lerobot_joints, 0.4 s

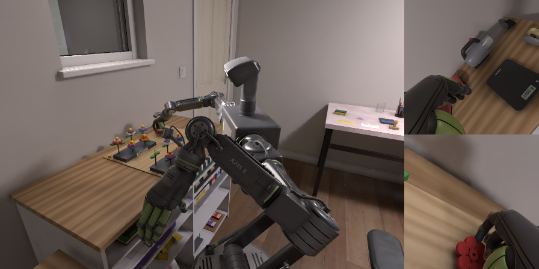R joints 116 92 -123 101 55 -64 65, 425 -576 23, 0 0 -100, 69 -72 0, 25, tips 16 19 107, 16 74 108, 6 44 64, -10 41 57, -21 41 52. L joints 83 93 -45 124 76 -107 62, 335 454 237, 0 0 -100, -77 -64 0, 96, tips 15 12 123, 21 -106 124, 4 -106 125, -13 -107 122, -28 -104 102. Torso joints 363. Base. Camera 297 882 637, -10 -91 -40, -99 10 1
{"right_j1.pos": 116.3, "right_j2.pos": 91.7, "right_j3.pos": -123.3, "right_j4.pos": 100.5, "right_j5.pos": 54.6, "right_j6.pos": -64.3, "right_j7.pos": 65.0, "right_grip.pos": 26, "right_thumb_x.pos": 16.3, "right_thumb_y.pos": 19.3, "right_thumb_z.pos": 106.5, "right_index_x.pos": 16.4, "right_index_y.pos": 74.3, "right_index_z.pos": 107.7, "right_middle_x.pos": 6.1, "right_middle_y.pos": 43.9, "right_middle_z.pos": 64.0, "right_ring_x.pos": -10.1, "right_ring_y.pos": 40.7, "right_ring_z.pos": 57.4, "right_little_x.pos": -21.3, "right_little_y.pos": 40.6, "right_little_z.pos": 51.7, "left_j1.pos": 82.9, "left_j2.pos": 93.2, "left_j3.pos": -44.5, "left_j4.pos": 124.2, "left_j5.pos": 76.1, "left_j6.pos": -107.3, "left_j7.pos": 61.6, "left_grip.pos": 100, "left_thumb_x.pos": 15.0, "left_thumb_y.pos": 12.0, "left_thumb_z.pos": 123.1, "left_index_x.pos": 21.1, "left_index_y.pos": -105.6, "left_index_z.pos": 124.2, "left_middle_x.pos": 4.0, "left_middle_y.pos": -106.2, "left_middle_z.pos": 125.3, "left_ring_x.pos": -12.6, "left_ring_y.pos": -106.9, "left_ring_z.pos": 121.5, "left_little_x.pos": -28.2, "left_little_y.pos": -104.4, "left_little_z.pos": 102.2, "t1.pos": 362.8, "forward.pos": 0.0, "left.pos": 0.0, "turn_left.pos": 0.0}

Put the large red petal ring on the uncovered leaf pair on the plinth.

{"right_j1.pos": 118.1, "right_j2.pos": 89.7, "right_j3.pos": -116.6, "right_j4.pos": 113.6, "right_j5.pos": 56.0, "right_j6.pos": -77.8, "right_j7.pos": 71.0, "right_grip.pos": 10, "right_thumb_x.pos": 16.9, "right_thumb_y.pos": 24.9, "right_thumb_z.pos": 105.4, "right_index_x.pos": 17.3, "right_index_y.pos": 67.7, "right_index_z.pos": 106.1, "right_middle_x.pos": 6.1, "right_middle_y.pos": 45.0, "right_middle_z.pos": 62.2, "right_ring_x.pos": -10.0, "right_ring_y.pos": 42.5, "right_ring_z.pos": 56.1, "right_little_x.pos": -21.1, "right_little_y.pos": 41.1, "right_little_z.pos": 51.1, "left_j1.pos": 82.9, "left_j2.pos": 93.2, "left_j3.pos": -44.5, "left_j4.pos": 124.2, "left_j5.pos": 76.1, "left_j6.pos": -107.3, "left_j7.pos": 61.7, "left_grip.pos": 100, "left_thumb_x.pos": 15.0, "left_thumb_y.pos": 12.0, "left_thumb_z.pos": 123.1, "left_index_x.pos": 21.1, "left_index_y.pos": -105.6, "left_index_z.pos": 124.2, "left_middle_x.pos": 4.0, "left_middle_y.pos": -106.2, "left_middle_z.pos": 125.3, "left_ring_x.pos": -12.6, "left_ring_y.pos": -106.9, "left_ring_z.pos": 121.5, "left_little_x.pos": -28.2, "left_little_y.pos": -104.3, "left_little_z.pos": 102.2, "t1.pos": 362.8, "forward.pos": 0.1, "left.pos": -0.1, "turn_left.pos": 0.0}
